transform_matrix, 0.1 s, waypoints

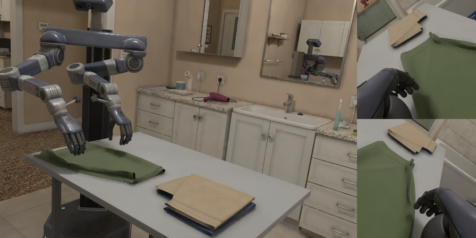R 584 27 882, -9 9 -99, 68 73 1, 62, tips 15 8 124, 21 85 126, 4 85 126, -13 86 122, -27 88 109. L 428 172 879, 9 -8 -99, -69 -73 0, 63, tips 15 -8 124, 21 -85 125, 4 -86 125, -12 -86 122, -28 -88 109. Base. Camera 1862 304 1326, -97 9 -22, 7 99 9
right matrix: -0.726 0.683 -0.085 0.584 0.677 0.731 0.088 0.027 0.123 0.006 -0.992 0.882; gripper: 0.062; thumb: 0.015 0.008 0.124; index: 0.021 0.085 0.126; middle: 0.004 0.085 0.126; ring: -0.013 0.086 0.122; little: -0.027 0.088 0.109
left matrix: 0.723 -0.685 0.088 0.428 -0.680 -0.728 -0.080 0.172 0.119 -0.002 -0.993 0.879; gripper: 0.063; thumb: 0.015 -0.008 0.124; index: 0.021 -0.085 0.125; middle: 0.004 -0.086 0.125; ring: -0.012 -0.086 0.122; little: -0.028 -0.088 0.109
base: 0.000 0.000 0.000

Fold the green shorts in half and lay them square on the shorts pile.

right matrix: -0.730 0.678 -0.083 0.585 0.673 0.735 0.085 0.028 0.119 0.006 -0.993 0.872; little: -0.027 0.088 0.110
left matrix: 0.715 -0.694 0.086 0.428 -0.689 -0.720 -0.082 0.172 0.119 -0.001 -0.993 0.870; index: 0.021 -0.086 0.125; little: -0.028 -0.089 0.109
